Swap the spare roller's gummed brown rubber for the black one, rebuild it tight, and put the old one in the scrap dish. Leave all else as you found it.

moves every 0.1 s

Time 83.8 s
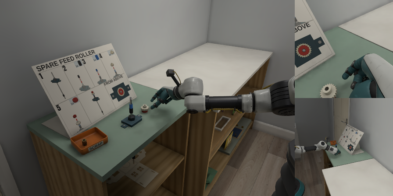C527 R506619470427569501501500600032t515514624i515579626m506544574r490540566l479539560e611580404

R499499499
hold
hold
hold
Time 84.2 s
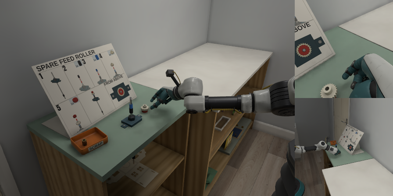C527 R506619470428569501501500600032t515514624i515579626m506544574r490540566l479539560e610580404

R492504499
R483509499
R480511498
R483510498
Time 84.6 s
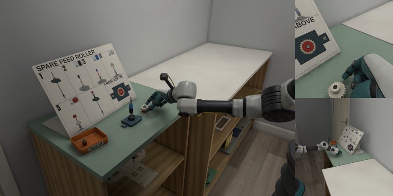C527 R499623470427569501501500600032t515514624i515579626m506544574r490540566l479539560e602583400

R491505499
R498500499
hold
R501498499
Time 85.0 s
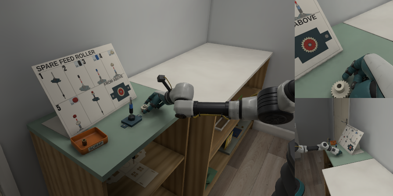C527 R497624470428569501501500600032t515514624i515579626m506544574r490540566l479539560e598584399

Rt500505500i500495500
hold
Rt500505500i500494500
Rt500504500i500494500
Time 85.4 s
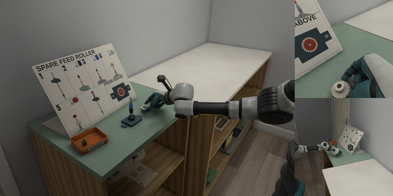C527 R497624470428569501501500600025t515519624i515574626m506544574r490540566l479539560e598584399

Rt500504500i500494500
Rt500504500i500494500
Rt499500500i500498500
Rt500505499i500493498r500500499l500500499
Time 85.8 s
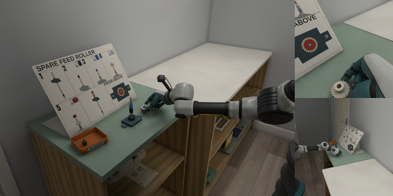C527 R497624470427569501501500600022t515521625i515570626m506544574r490540566l479539560e598584399

Rt500511498i501488497m500500497r500500497l500500497
Rt501515497i501485496
Rm500500497r500500497l501500497
Rt502516497m500500497r500500497l501501498
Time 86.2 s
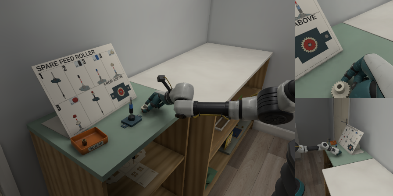C527 R497624470428569501501500600019t515522624i515568625m506544571r490540563l479539556e598584399

R501496499m500500497l501501498
R501486499m500500497r500500497l500500498
R500473498t501515497m500500497l500500498
R496460493500502500500m500500497r500501497l500500498
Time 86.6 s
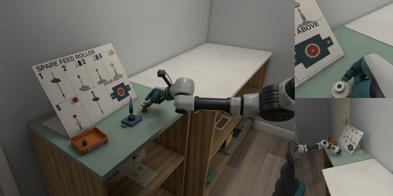C527 R497617470428569502502500600019t515522624i515568625m506544567r490540560l479540554e600583401

R493452487500504500500
R488451478500506500500m500500497r500501498l500501498
R482455471500509500500
R478465465500511500500m500501498r500501498
